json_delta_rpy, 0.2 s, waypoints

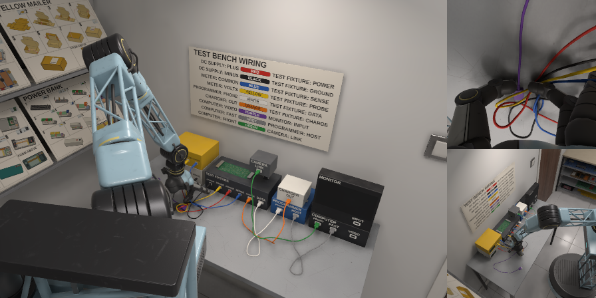R 699 96 7, 7 -4 -100, 79 -61 8, 20, tips 0 -21 157, 30 126 156, 0 22 160, -30 125 157. Base. Camera -403 -237 975, 85 12 -52, 15 -99 2

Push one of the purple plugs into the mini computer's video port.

{"arm": {"position": {"x": -1.9, "y": -0.3, "z": -2.0}, "rotation": {"roll": 0.3, "pitch": 0.7, "yaw": -0.1}, "grip": 0.10, "thumb": {"thumb_x": 0.0, "thumb_y": 4.1, "thumb_z": -0.1}, "index": {"index_x": 0.0, "index_y": -0.9, "index_z": 0.9}, "middle": {"middle_x": 0.0, "middle_y": -0.3, "middle_z": 0.9}, "ring": {"ring_x": 0.0, "ring_y": -0.3, "ring_z": 0.2}}}
